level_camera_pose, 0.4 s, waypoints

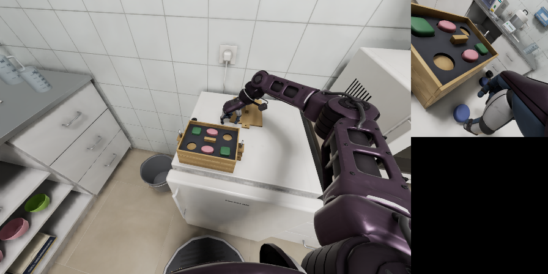R 102 449 461, 0 100 0, -100 0 -3, 28, tips 12 11 105, 13 68 106, 5 36 62, -8 34 55, -18 33 50. Base. Camera 511, 0 77 64, 100 0 0
R526612365500600500400500497028t500500500i500500500m500500500r500500500l500500500 B500500500

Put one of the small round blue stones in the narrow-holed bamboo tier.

R526618365500600500400500497028t500499500l501500499
